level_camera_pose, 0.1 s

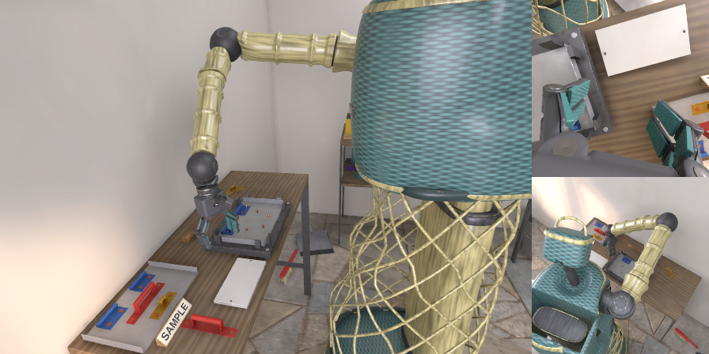R -188 565 822, 8 100 -5, -74 2 -67, 96. Base. Camera 664, -3 41 91, 100 8 0
R453641456508600495426502433096 B500500500

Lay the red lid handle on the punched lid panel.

R452641442506600495414502449096
